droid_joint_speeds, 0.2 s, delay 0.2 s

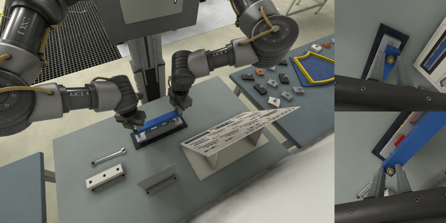R joints 83 24 -124 125 -62 -26 -141, 343 -194 133, 0 0 -100, 54 84 0, 21. L joints 78 -2 -116 112 -70 -20 129, 327 26 133, 0 0 -100, 97 26 0, 21. Torso joints 923. Base. Camera 675 -163 741, -50 19 -85, 37 93 -1

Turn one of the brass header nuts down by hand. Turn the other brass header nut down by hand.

[0.00, 0.00, 0.00, 0.00, 0.00, 0.00, 0.00, 0.81, 0.00, 0.00, 0.01, -0.01, 0.00, 0.01, 0.04, 0.81, 0.000, 0.000, 0.000, 0.00]
